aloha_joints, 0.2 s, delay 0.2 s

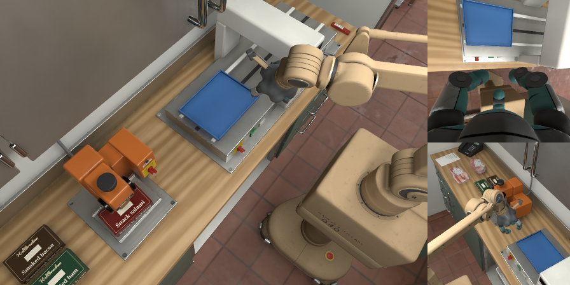R joints 67 -3 99 -23 77 142, 134 -456 419, -26 -36 -90, -88 46 7, 39, tips 0 -29 120, 26 15 120, -26 15 120. Torso joints 168. Camera 653 -258 1125, -36 -26 -89, -64 77 3
[1.172, -0.057, 1.730, -0.395, 1.340, 2.480, 0.29, 0.000, -0.029, 0.120, 0.026, 0.015, 0.120, -0.026, 0.015, 0.120, 0.168]

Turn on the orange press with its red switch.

[1.048, 0.018, 1.906, -0.500, 1.273, 2.345, 0.17, 0.000, -0.022, 0.116, 0.016, 0.010, 0.115, -0.017, 0.010, 0.115, 0.168]
